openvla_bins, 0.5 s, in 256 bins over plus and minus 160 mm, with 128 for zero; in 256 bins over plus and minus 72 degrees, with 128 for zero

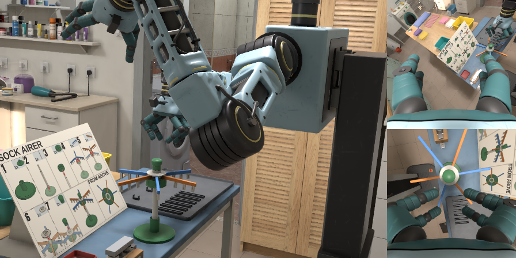R -84 42 1385, -16 99 4, -85 -16 50, 37, tips 19 -27 111, 19 26 111, -19 26 111, -19 -26 111. L -183 -180 979, -45 37 82, 89 31 35, 112, tips 19 66 131, 19 -66 131, -19 -66 131, -19 66 131. Base. Camera 614, 5 -97 -22

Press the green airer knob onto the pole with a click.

164 113 201 89 125 153 85 128 128 128 128 128 128 128 128 128 128 128 128 129 127 129 128 128 128 255 128 128 128 128 128 128 128 128 128 128 128 128 128 128 128
